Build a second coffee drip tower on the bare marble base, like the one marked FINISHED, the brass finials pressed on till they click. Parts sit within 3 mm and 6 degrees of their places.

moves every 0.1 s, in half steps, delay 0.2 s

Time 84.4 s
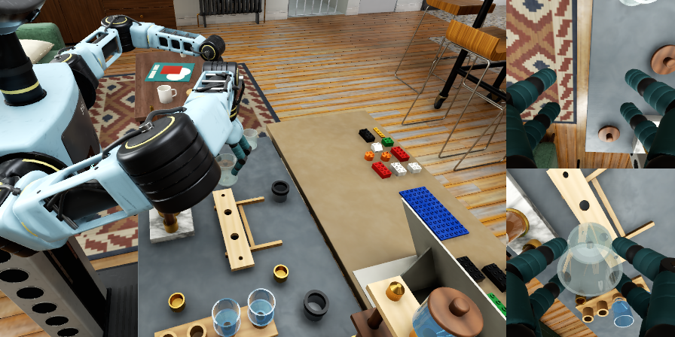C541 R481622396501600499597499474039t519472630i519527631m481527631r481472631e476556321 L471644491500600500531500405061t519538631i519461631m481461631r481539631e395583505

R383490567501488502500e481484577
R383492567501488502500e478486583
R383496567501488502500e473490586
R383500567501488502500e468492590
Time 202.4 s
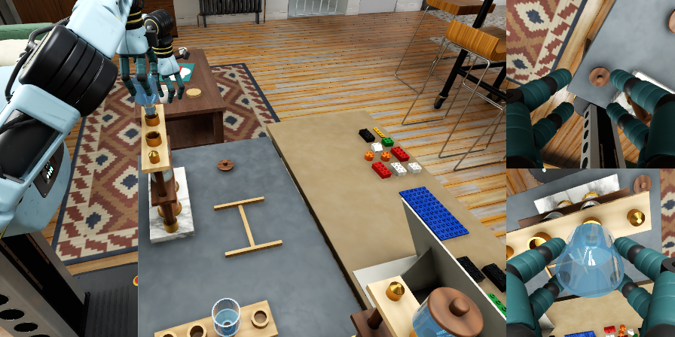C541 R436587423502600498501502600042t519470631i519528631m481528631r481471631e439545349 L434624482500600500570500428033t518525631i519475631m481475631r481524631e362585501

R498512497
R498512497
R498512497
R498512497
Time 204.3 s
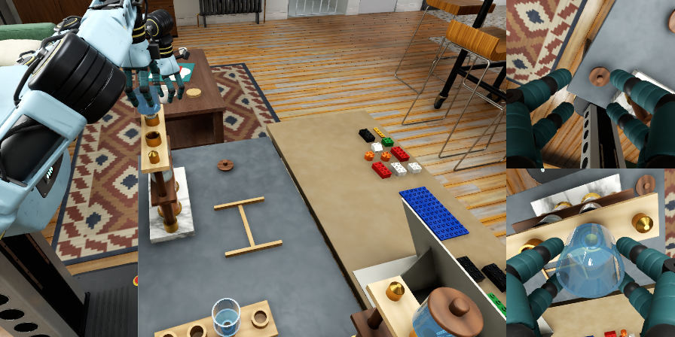C541 R436593423502600498501502600048t519467631i519532631m481531631r481468631e441547348 L434624482500600500570500428033t518525631i519475631m481475631r481524631e362585501

hold
hold
R499462496
R503430490500502500500e478478501
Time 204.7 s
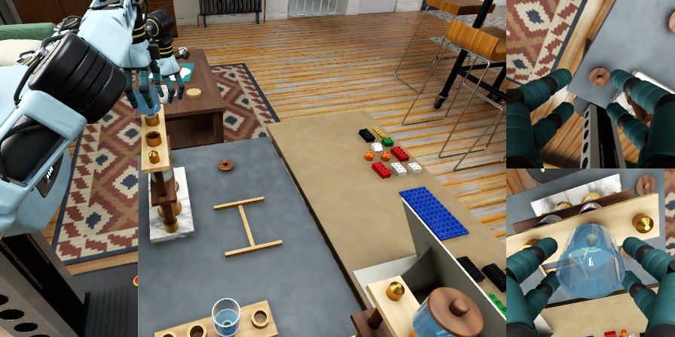C541 R436593423502600498501502600058t519463631i519537631m481537631r481463631e441547348 L434624482500600500570500428033t518525631i519475631m481475631r481524631e362585501

R515416461500508500500
R532428427500514500500t500497500i500504500m500504500r500496500
R548448398500518500500
R557466383500520500500r500497500e529488397
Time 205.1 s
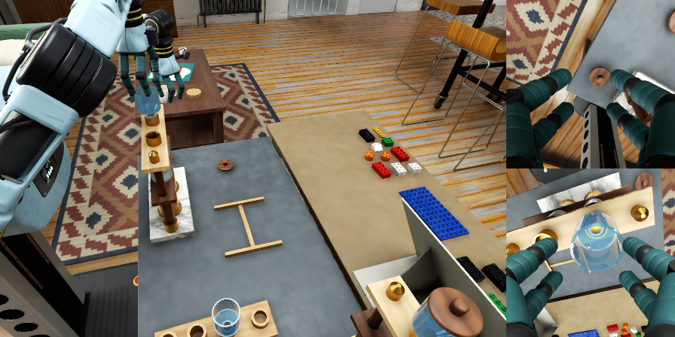C541 R438581418502600499505501600059t519462631i519537631m481537631r481463631e440543344 L434624482500600500570500428033t518525631i519475631m481475631r481524631e362585501

R559482379500520500500e527494391
R557494378498520501500e523502389
R557502378498520501500e521512390
R557508378498520501500e515520392
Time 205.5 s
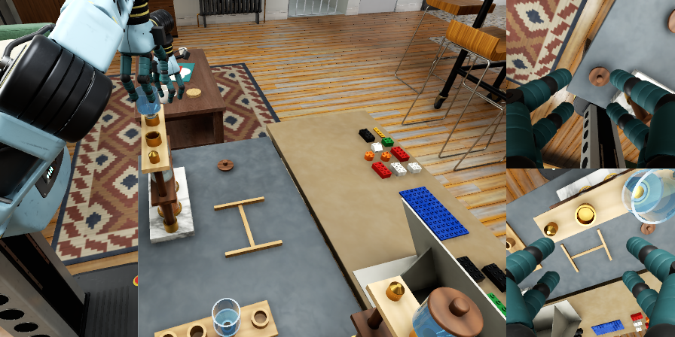C541 R449577398501600500517500599064t519460631i519540631m481540631r481460631e445542324 L434624482500600500570500428033t518525631i519475631m481475631r481524631e362585501

R557516378498520501500e511526393
R557522378498520501500e506530397
R556528379497520500500e500534399
R557534380497520500500e494540404
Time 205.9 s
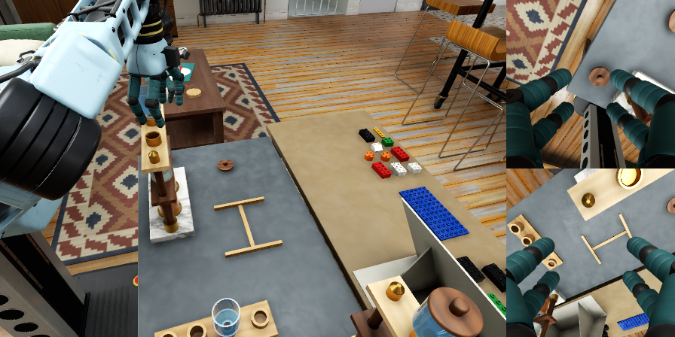C541 R460579375500600500530500595064t519460631i519540631m481540631r481460631e448546305 L434624482500600500570500428033t518525631i519475631m481475631r481524631e362585501

R555540382497520500500e490546409
R555548385498520501500e487550411
R553556389500520500500e484552417
R550562391500520500500e480554422
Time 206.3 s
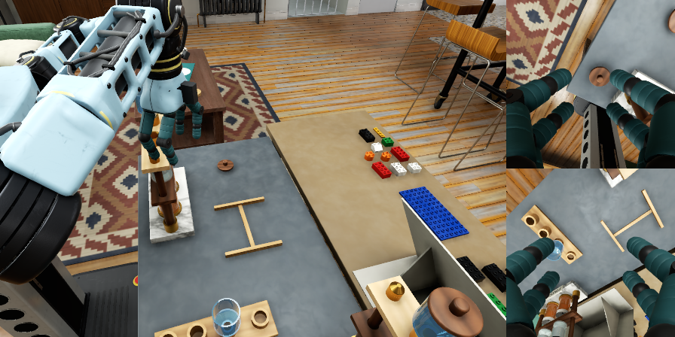C541 R470587355500600500541500591064t519460631i519540631m481540631r481460631e446553288 L434624482500600500570500428033t518525631i519475631m481475631r481524631e362585501

R548570395499520498500e478556429
R547578401497520500500e477554437
R544588406497520500500
R540594414500520500500
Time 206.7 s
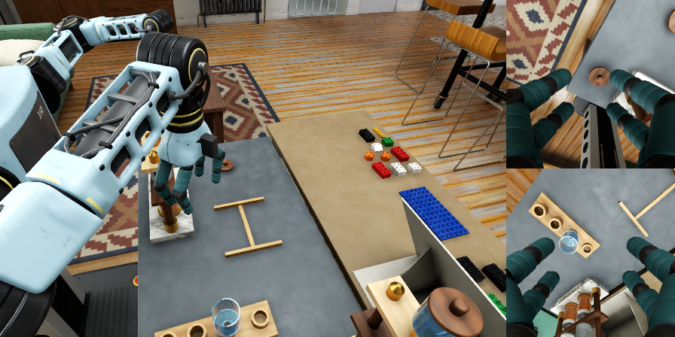C541 R478597339500600500550500586064t519460631i519540631m481540631r481460631e443563275 L434624482500600500570500428033t518525631i519475631m481475631r481524631e362585501

R536604422500520500500
R532610430499520498500
R525618440499518498500
R521622451499518498500
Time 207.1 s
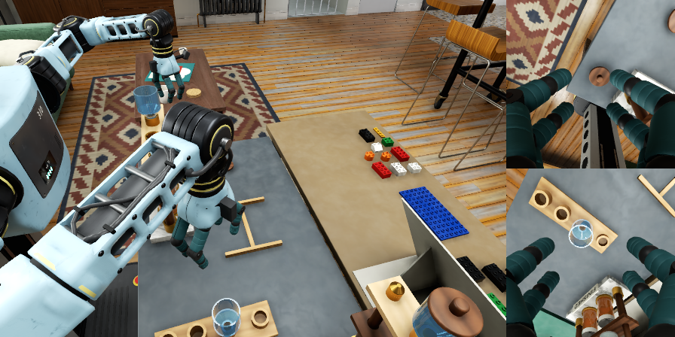C541 R485614326499600500560500580064t519460631i519540631m481540631r481460631e439573267 L434624482500600500570500428033t518525631i519475631m481475631r481524631e362585501

R516626462499518498500
R511628471499518498500e495532491
R507614482499514498500e499522496
R501594489e502516499
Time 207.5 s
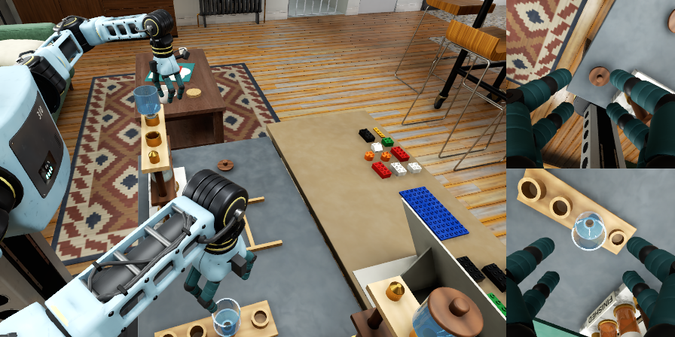C541 R489639318499600500570501572064t519460631i519540631m481541631r481460631e436580263 L434624482500600500570500428033t518525631i519475631m481475631r481524631e362585501

R499558496
R498528497
R497508500502500499500
hold
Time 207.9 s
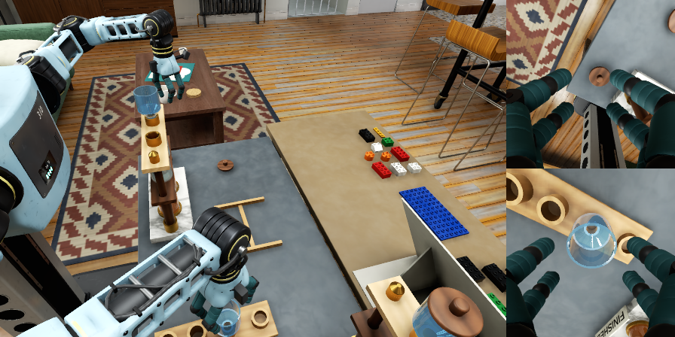C541 R489648317500600499571501570064t519460631i519540631m481541631r481460631e437582263 L434624482500600500570500428033t518525631i519475631m481475631r481524631e362585501

hold
hold
hold
R498500501
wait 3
R498512501
R498528501
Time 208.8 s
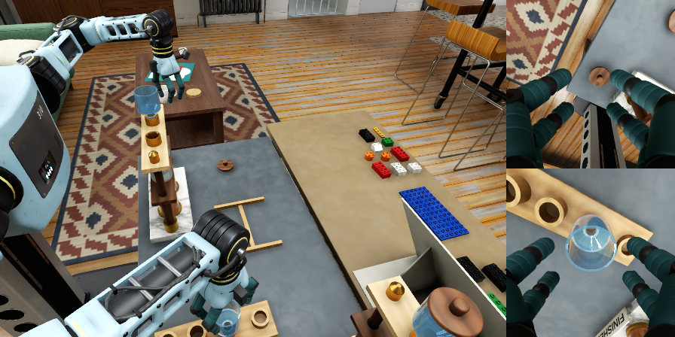C541 R489649318500600500571500570064t519460631i519540631m481541631r481460631e437582263 L434624482500600500570500428033t518525631i519475631m481475631r481524631e362585501

R497540500
R497542500t500504500i500496500m500495500r500504500
R497536500t500507500i500489500m500489500r500511500
R497528500t500503500i500496500m500496500r500504500
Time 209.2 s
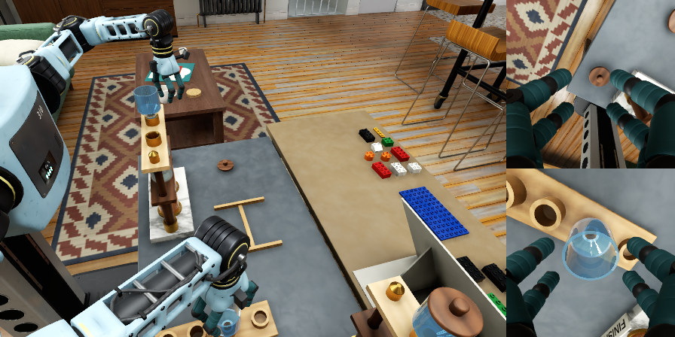C541 R489655318500600500571500570063t519461631i519540631m481540631r481460631e438584264 L434624482500600500570500428033t518525631i519475631m481475631r481524631e362585501

R499518498t500509499i500487498m500487498r500513498
Rt500499500i500502500m500502500r500498500
hold
Rt500504501i500501501m500501501r500499501
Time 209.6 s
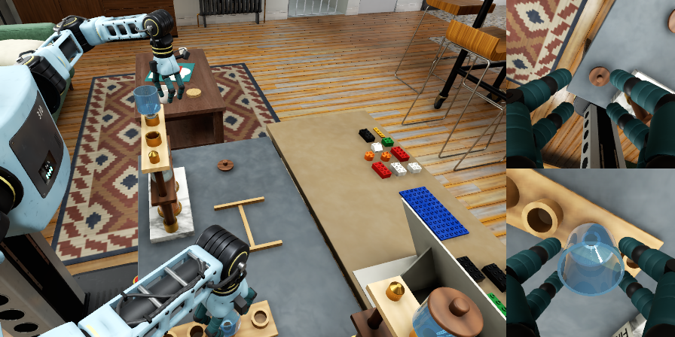C541 R489658318500600500571500570049t519467631i519532630m481532630r481468630e438584264 L434624482500600500570500428033t518525631i519475631m481475631r481524631e362585501

Rt500512498i500483497m500483497r500517497
Rt500523494i500465489m500465489r500535489
Rt500503500i500496500m500496500r500504500
Rt500512497i500482495m500482495r500518495
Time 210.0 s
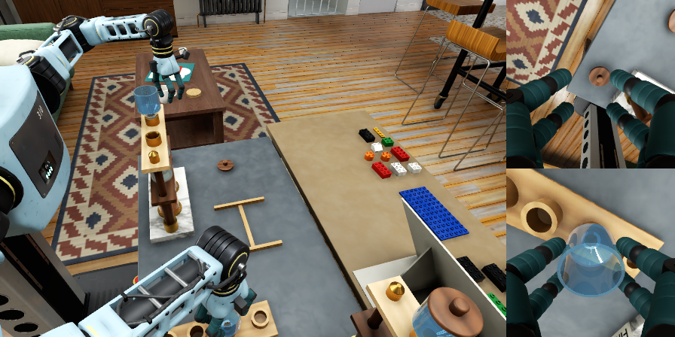C541 R489659318500600500571500570040t519472630i519528631m481528630r481472631e438585264 L434624482500600500570500428033t518525631i519475631m481475631r481524631e362585501

Rt500520494i500471489m500471489r500529489
Rt500517495i500475492m500475492r500525492
Rt499512497i500481495m500481495r500519495
Rt499509498i500485496m500485496r500515496
Rt499507499i500487497m500488497r500512497
R497492500t499506499i500490498m500490498r500509498
R497464500m500490498
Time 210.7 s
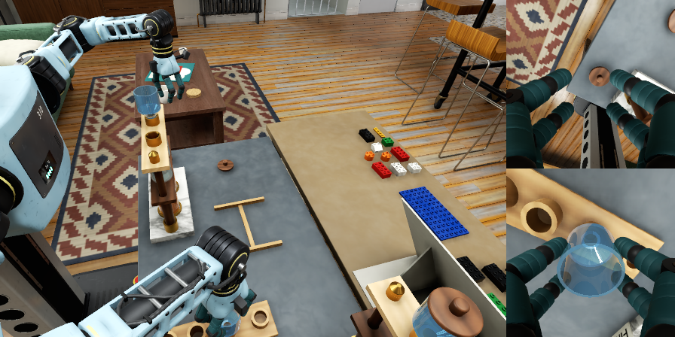C541 R489659318500600500571500570041t519472630i519529631m481529631r481472630e438585264 L434624482500600500570500428033t518525631i519475631m481475631r481524631e362585501

R498428501i500491498
R497398502i500490498
R495380506e494472499
R491374512e497466502
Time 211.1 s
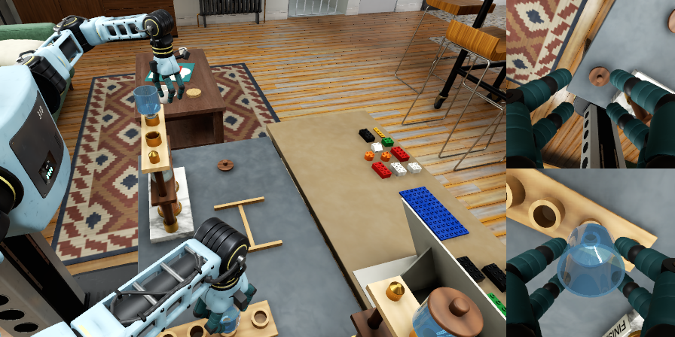C541 R489649318500600500571500570041t519472630i519529631m481529631r481472630e437583263 L434624482500600500570500428033t518525631i519475631m481475631r481524631e362585501

R488372517500500500500e502460509
R482374526e508462514
R478376534e512458519
R474382545
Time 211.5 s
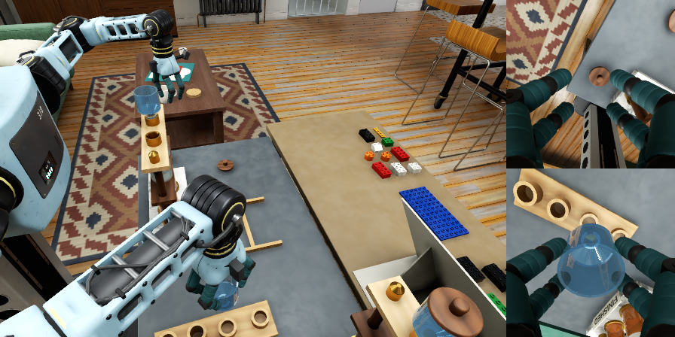C541 R487624321501600500571499570041t519472630i519529631m481529631r481472630e436577263 L434624482500600500570500428033t518525631i519475631m481475631r481524631e362585501

R469386552
R464390561
R460396569499500498500
R455404575
